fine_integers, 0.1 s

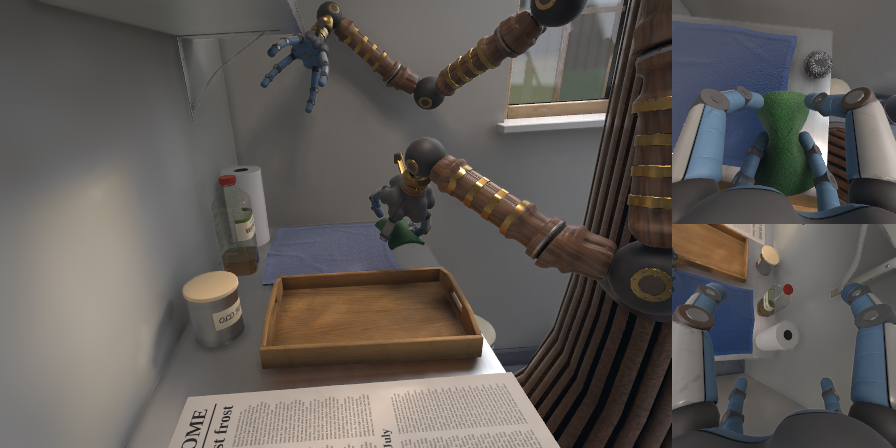R 785 -232 476, 28 69 -66, 93 -37 1, 195, tips 0 -110 179, 109 0 179, 0 109 179, -109 0 179. L 462 -39 111, 24 -60 -77, -46 -76 46, 77, tips 0 52 179, 52 0 178, 2 -44 183, -44 3 183. Camera 403 911 504, 22 -90 -38, -98 -21 -6
78490,-23230,47560,-20744,-14222,-9447,19540,0,-10956,17894,10936,2,17900,0,10936,17900,-10936,2,17900,46237,-3913,11136,24595,-5091,5003,7686,0,5231,17875,5171,1,17844,241,-4415,18274,-4374,299,18309

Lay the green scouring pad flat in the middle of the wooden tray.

78483,-23217,47556,-20756,-14234,-9453,19540,0,-10955,17894,10935,2,17900,1,10935,17900,-10935,2,17900,47147,-688,11690,25094,-3274,5654,7637,0,5257,17902,5208,1,17853,243,-4302,18224,-4276,310,18271
